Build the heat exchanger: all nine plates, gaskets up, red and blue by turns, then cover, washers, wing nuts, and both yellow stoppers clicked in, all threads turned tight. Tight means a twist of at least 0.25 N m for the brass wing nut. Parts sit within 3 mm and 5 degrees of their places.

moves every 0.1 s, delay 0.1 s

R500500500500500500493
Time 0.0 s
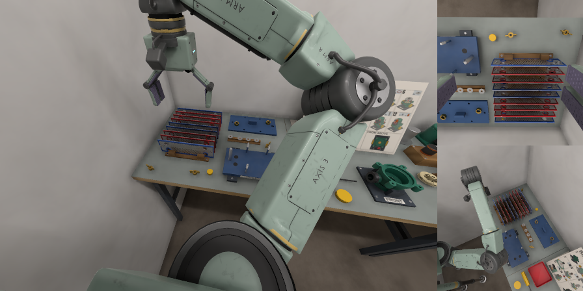C548 R475554335500600500401500517120e551535308

R503501498499504501500
R507503495499510502481
R512506492498516503500
R516508489497521504478
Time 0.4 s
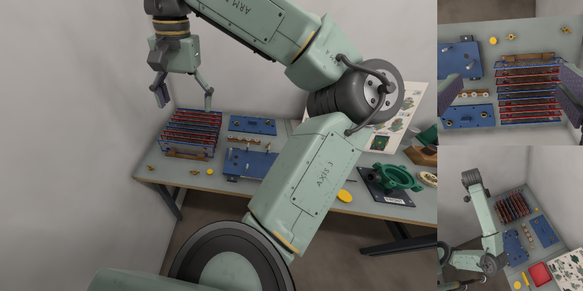C548 R478556333497600499405498530101e555535305

R517509487496524505500
R518509487496526505480
R518508487496526505500
R519508487496526506477e525504467
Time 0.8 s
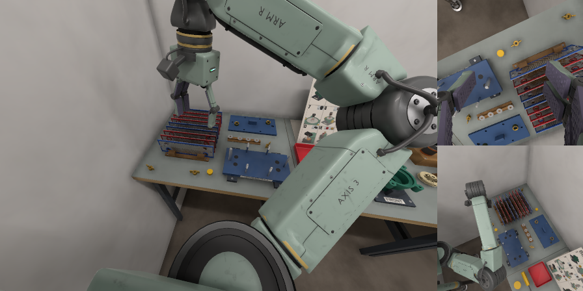C548 R486560327488599496423494564076e566538294

R518509488496525506500
R518509488496525505479
R518509487496525505500
R518508488496525505477
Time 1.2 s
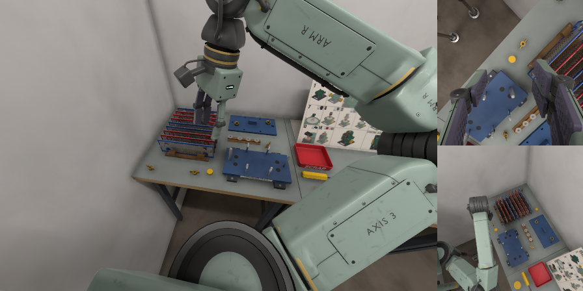C548 R493563322480598497449493586053e574539282

R518508488496525505500
R518509488496525505479e514506459
R518509487496525505500
R519508487496525505483
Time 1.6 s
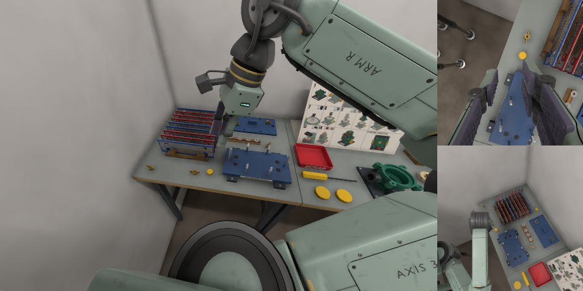C548 R502567316471596501491496599023e583544261

R516507489497522504500
R512506492497517503500
R508504495498511502500
hold
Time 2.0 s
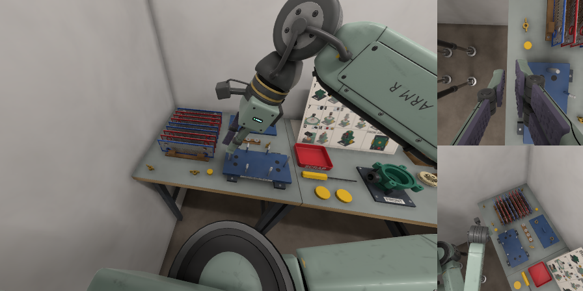C548 R507570313467594506516500599013e585546249

hold
hold
B504498500
B514492500
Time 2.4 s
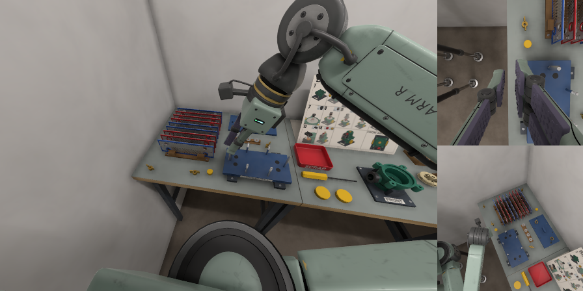C548 R508570312467594506518500598013e585547248

B527485500
B539478500
B547474499
B550472499
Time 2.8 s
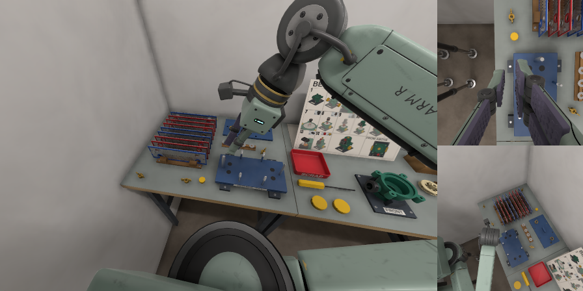C548 R507570312467594506518500598013e585547248

B549472500
B543476500
B534481500
B523487500
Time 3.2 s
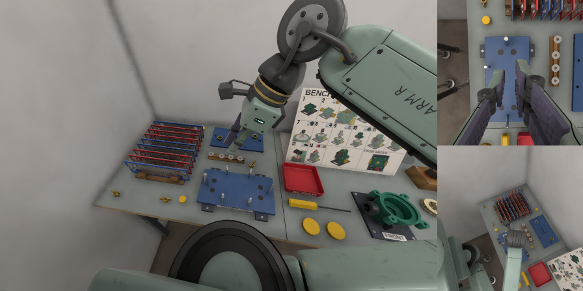C548 R507570312467594506518500598013e585547247

B510494500
hold
hold
hold
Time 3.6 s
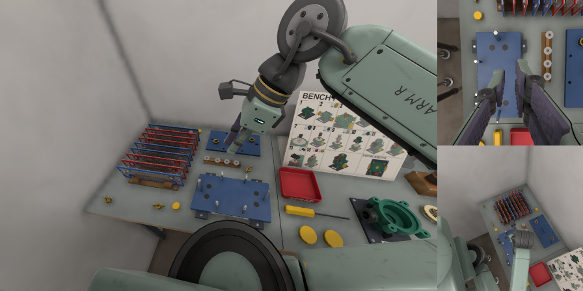C548 R507570312467594506518500598013e585547248

hold
hold
R494501506
R487503513
R476506524e495494536
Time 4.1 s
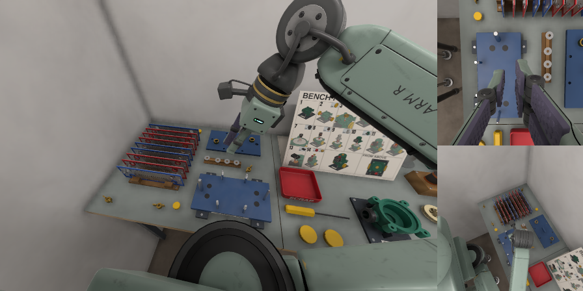C548 R506570314467594506518500598013e584545251

R466508534e492498556
R460510540e487503568
R457510542e481501566
R455510544e476505567
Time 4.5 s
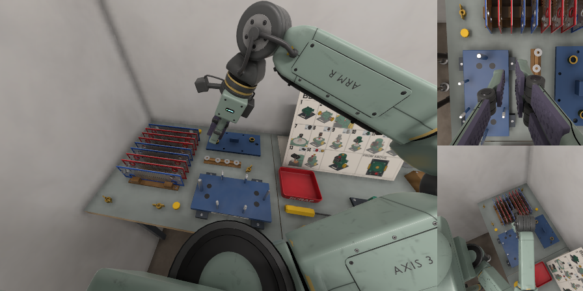C548 R491574329467594505518501598013e578545278

R456510544501500501500e472504559
R457510543e468508556
R456510544501500500500e464509554
R456510543e462505546
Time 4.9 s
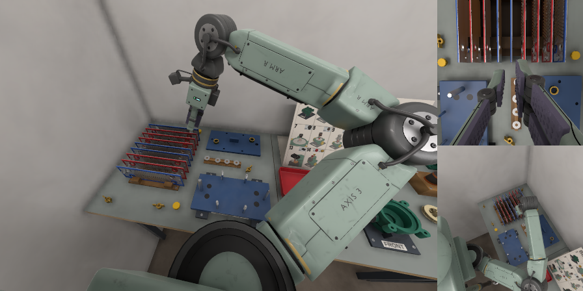C548 R472578348466594505517501599013e564548303

R456511544e460501539
R456515543502500501500
R458521539
R466532528
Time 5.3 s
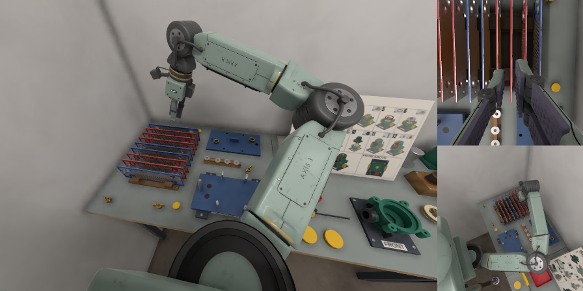C548 R453584366467594505517501599013e547549319

R475539517
R486534508
R493523503
R497511500
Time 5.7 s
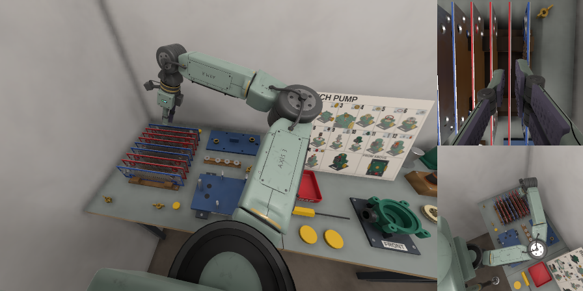C548 R444597372466594505517500599013e542554324

R499503500500500500500
hold
hold
R500506499
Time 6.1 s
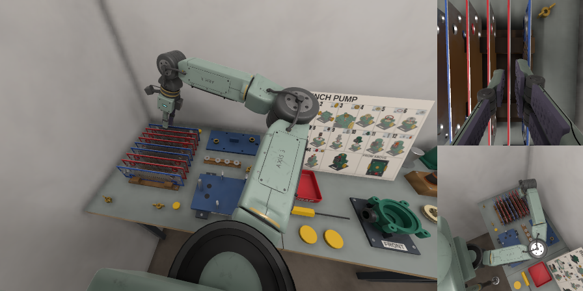C548 R443600372466594506517500599013e542555325

R500513499
R501519500
R501521500
R501519500
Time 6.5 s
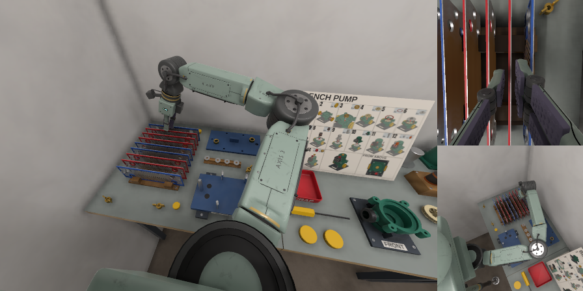C548 R443605372467594506517500599013e542557325

R501515500
R500508500
hold
hold
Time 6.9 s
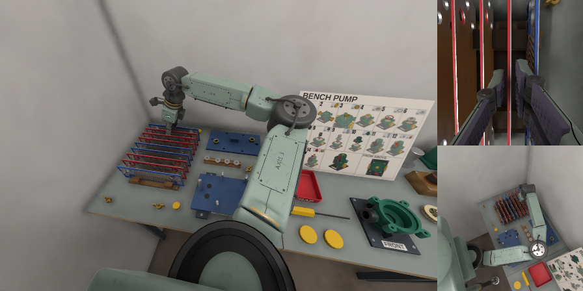C548 R444611372466594506517500599013e543560325

R500500500500500500487
hold
hold
hold
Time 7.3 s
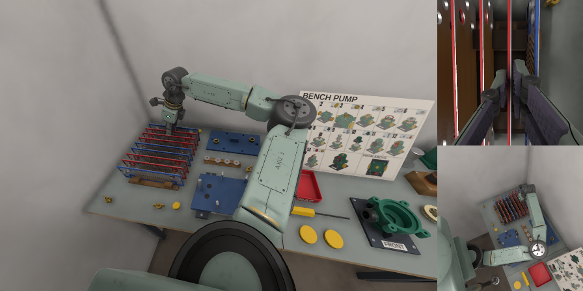C548 R444611372466594506517500599004e543560325

hold
hold
hold
hold
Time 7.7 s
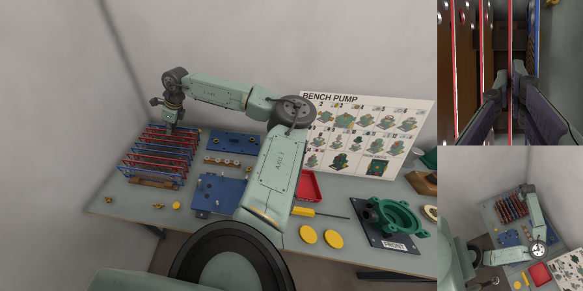C548 R444611372466594506517500599003e543560325

R500491500
R500481500
R500465500
R500454499
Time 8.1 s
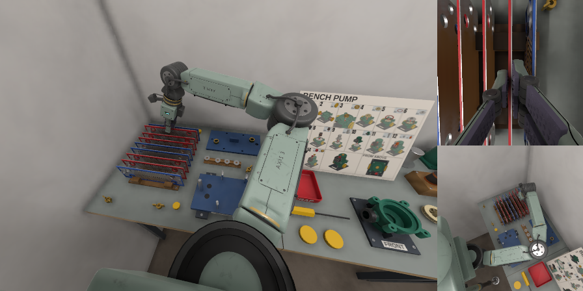C548 R444603372466594506517500599003e542557324

R503454496499500500500
R508461492496500501500
R522475482489500502500
R535487471482500503500
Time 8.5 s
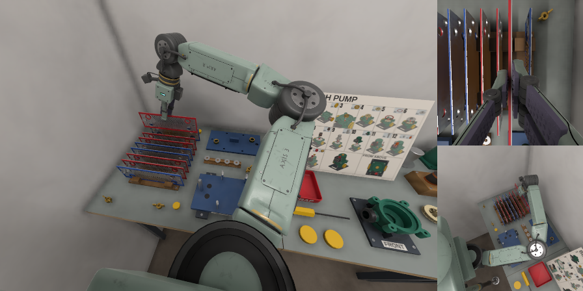C548 R446588369465594502517505598003e542551323

R543492463477499504500
R546493459474499504500
R548496458473500504500
R547499459473500504500
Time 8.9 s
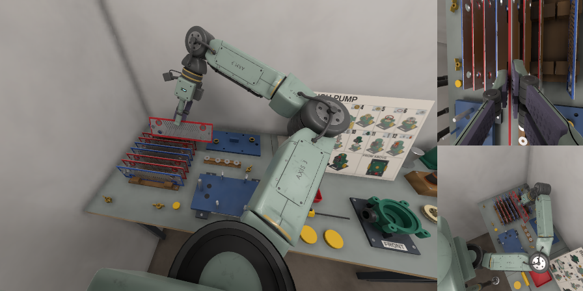C548 R465584354460587471516537591003e554556317

R547503459472499504500
R545507459471499504500
R542512461472499504500e526530477
R541515462471499505500e525530474
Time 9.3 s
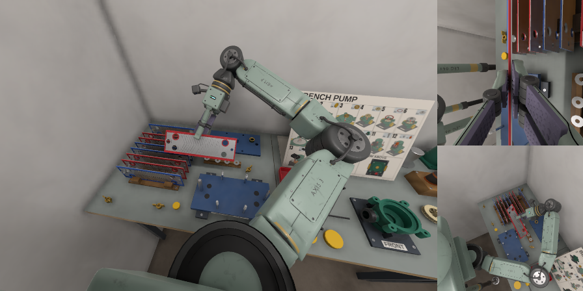C548 R487586334454563437511574566003e570571305

R540517463471499505500e524533471
R540518464472499504500
R538519465473499504500
R533519470476499503500e516514470
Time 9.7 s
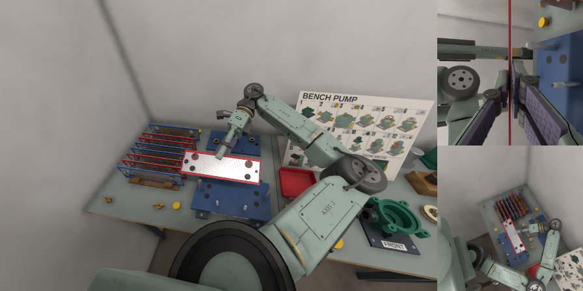C548 R503594318451529418505595531003e580585292

R522521479484499502500e511499479
R510520490493500501500e504498492
R503516497e501501498
R501509500
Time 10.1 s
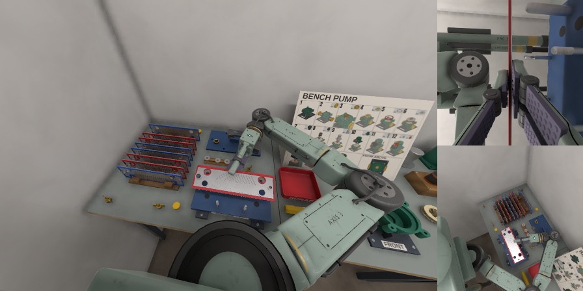C548 R510602313450514414502599515003e583585286

R500504500
hold
hold
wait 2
R500504500
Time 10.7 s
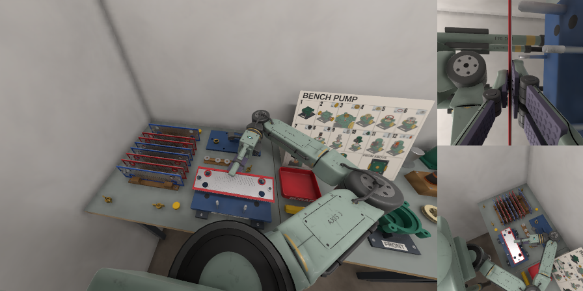C548 R510602313451515414502599516003e583585286

R500508500
R500511500499499500500
R500513500
R500515500
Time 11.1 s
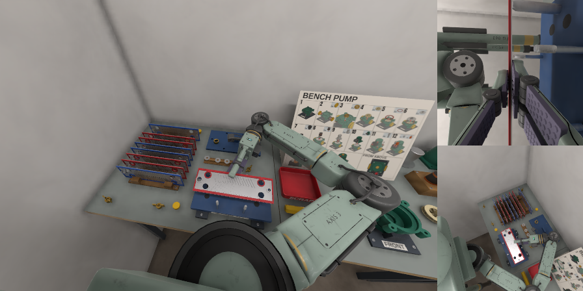C548 R510605313451514414502599515003e582587286

R500517500
R500519500
R500519500e499500502
R500516500500500499500e499492504
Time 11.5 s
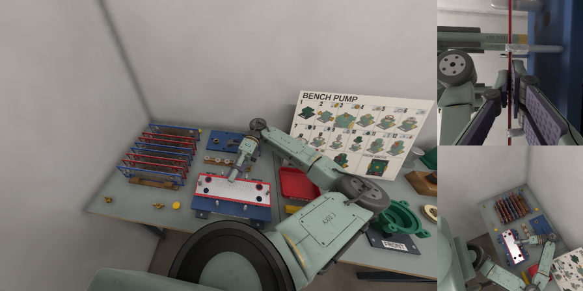C548 R510614313451514414502599515003e581592287

R500513500e499493504
hold
R500502500
R500500500
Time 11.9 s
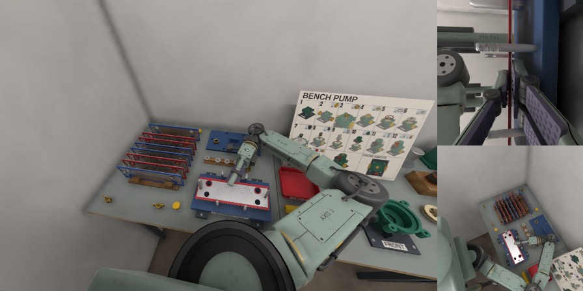C548 R510618313451514414503599515003e581590288

hold
R500500500500500500510
R500499500500500500507
R501498502
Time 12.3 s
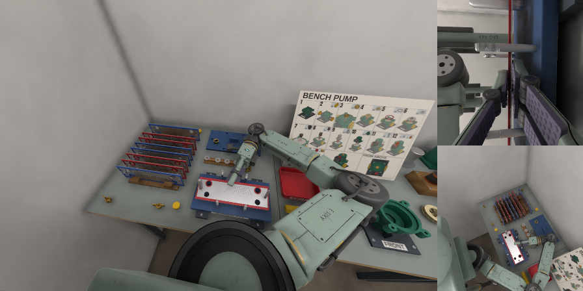C548 R510619313451515414503599515010e581590288

R503499507
R507499513e496489510
R509497516501500500500e494474515
R510493517504500499500
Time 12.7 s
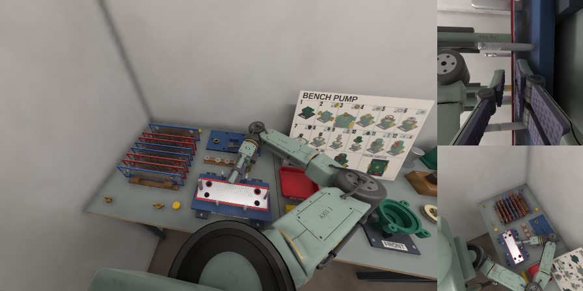C548 R512618317451515414503599515013e580585292

R506480512512500498500
R499467509519500497500e500448496
R484462512524500496500e496440497
R469464519527500496500e491452502
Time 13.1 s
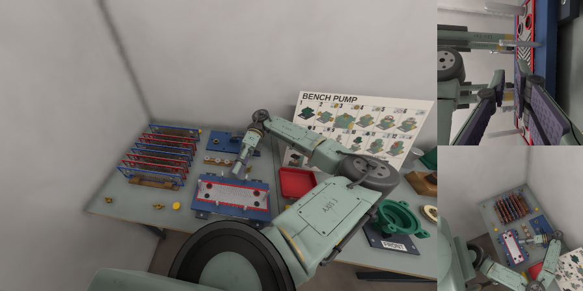C548 R513611321452529417505595531013e579573291

R458472525526500496500
R450478529525500496500
R447481530524500497500
R447481531524501497500
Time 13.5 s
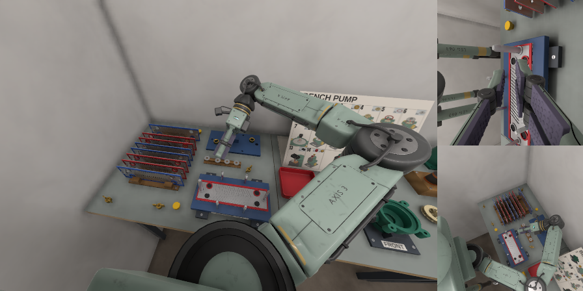C548 R497598331456562435511576564013e574556296

R449483531524501497500e476484521
R448486533524501497500e475494525
R449492539524501497500e472499529
R452500543523501497500e470503530
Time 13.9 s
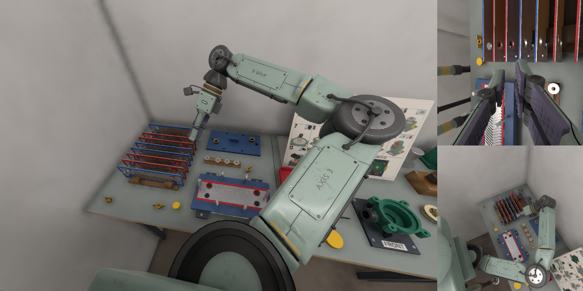C548 R471589347460585465514543589013e560548309

R456510547521501497500e469508530
R460518549519501498500
R466522547517501498500
R470522544515501498500
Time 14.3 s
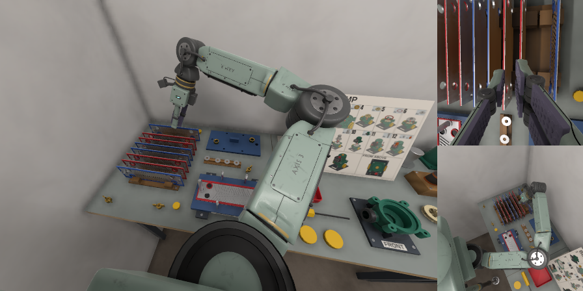C548 R453594367464593491515515598013e546550321

R478517533511501498500
R486513522508501499500
R495507511
hold
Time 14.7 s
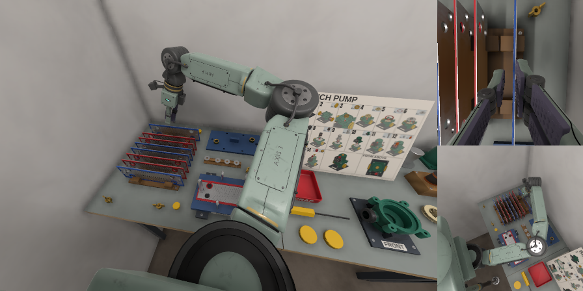C548 R444600379466594505516500599013e539551325

hold
hold
hold
hold
R500506500
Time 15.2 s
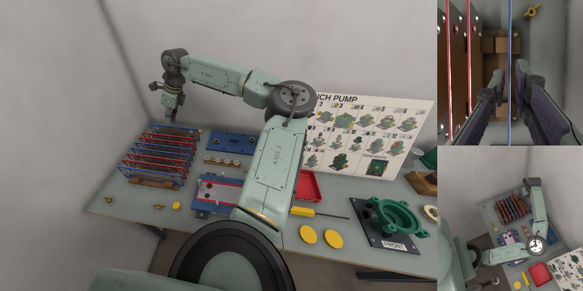C548 R445600380466594506516500599013e539551325

R501513499
R501519499
R501521499
R501519500
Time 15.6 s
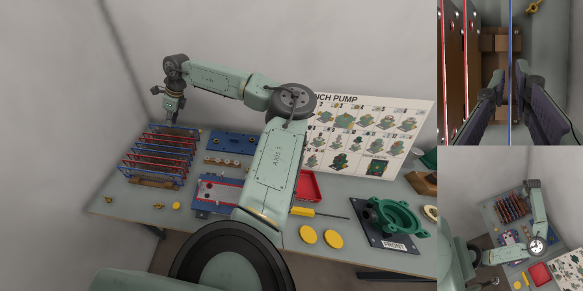C548 R445606379466594505516500599013e540554325

R501516500
hold
R500503499
hold
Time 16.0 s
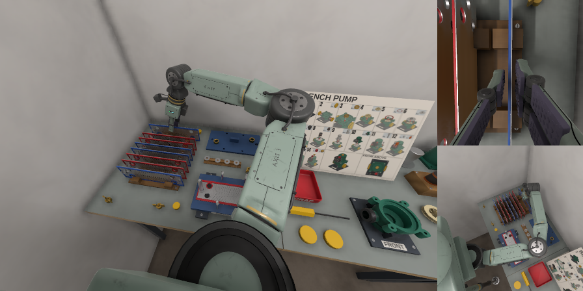C548 R445612379466594505516500599013e541556325

R500500500500500500487
hold
hold
hold
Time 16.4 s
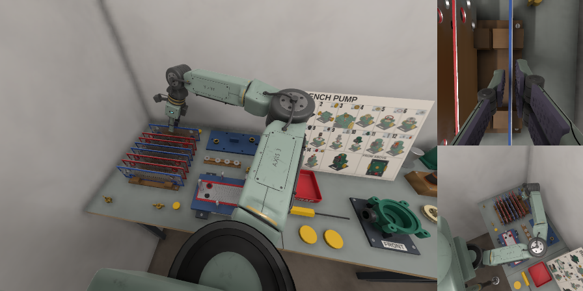C548 R445612379466594505516500599006e541556325

hold
hold
hold
hold
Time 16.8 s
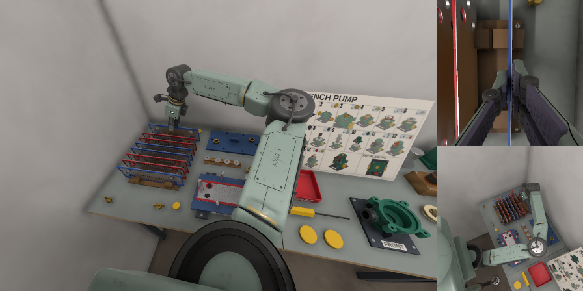C548 R445612379466594505516500599003e541556325

hold
hold
R500491500
R500480500
R500464500
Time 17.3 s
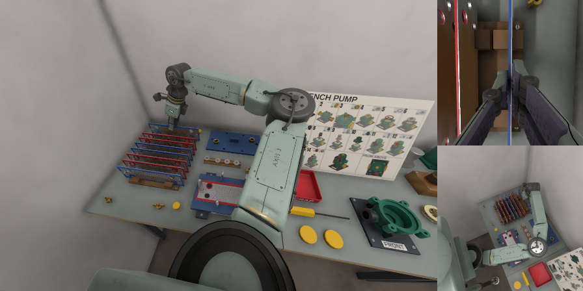C548 R445608379466594506517500599003e540555325

R500453499
R504453496498500500500
R509462491495500501500e501494497
R522476479488500502500e514510496
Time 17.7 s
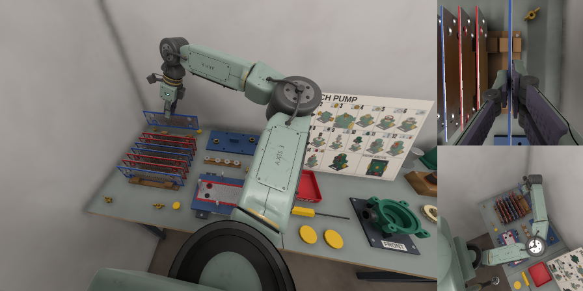C548 R447589377466594503517503599003e540548323

R534488466481500503500e525516492
R543492458477500504500
R546493454475500504500e534512482
R546496453474499504500e533512480
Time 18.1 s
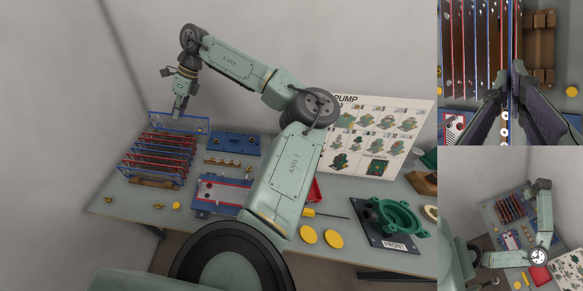C548 R464584360460588475516534593003e553554317

R545499454473499504500e531516480
R544504455472499504500
R543508456472500504500
R541512458472500504500
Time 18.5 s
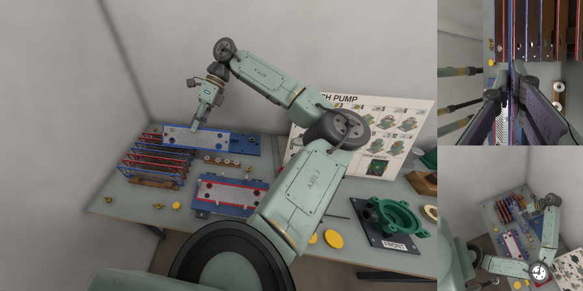C548 R480585343456572447513564576003e563560310

R540514458472499504500
R540517459472499504500e524531474
R539518460472499504500e523530470
R537518462473499504500
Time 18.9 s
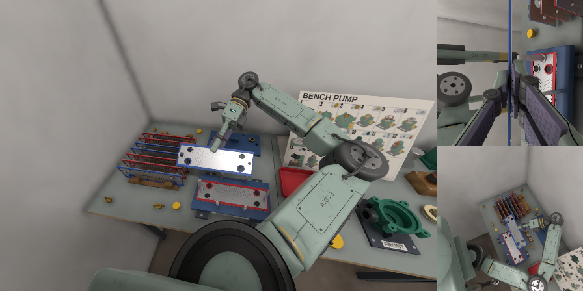C548 R499591324452539421507591540003e577576296

R534519465475500504500
R522520477484500503500e511516478
R510521488492499501500e504505491
R503517495
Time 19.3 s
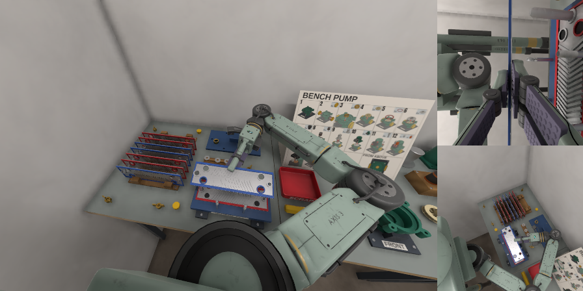C548 R509600313451515414502599516003e582585286

R501511499
hold
hold
hold
hold
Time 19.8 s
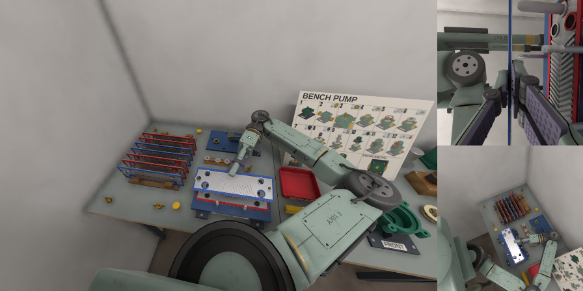C548 R510603313451515414503599516003e582586286

R500503500
R500507500
R500511500
R501513499499500500500
R501515500
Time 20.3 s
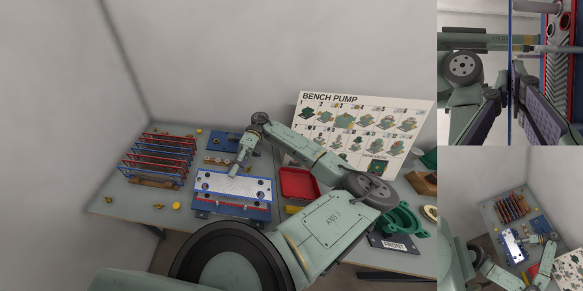C548 R510606313451515414503599515003e582589286

R500517501
R499519500e499508500
R500519500e499500502
R500516500e499494504
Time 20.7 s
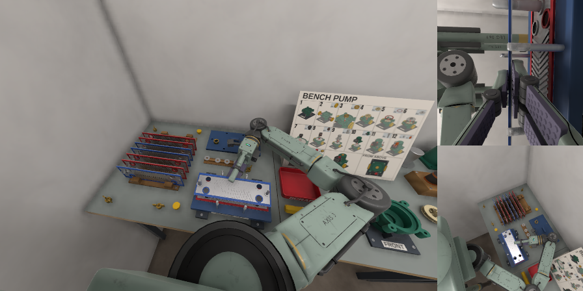C548 R510613313451514414503599515003e582592286

R500512500e499496503
R500507500e500497501
hold
hold
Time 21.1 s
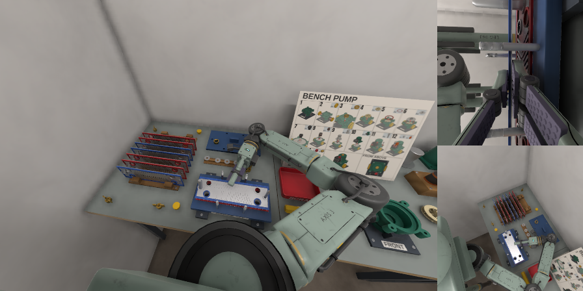C548 R510618313451514414503599515003e581590287

hold
R500499500500500500510
R500499502500500500507
R503499507
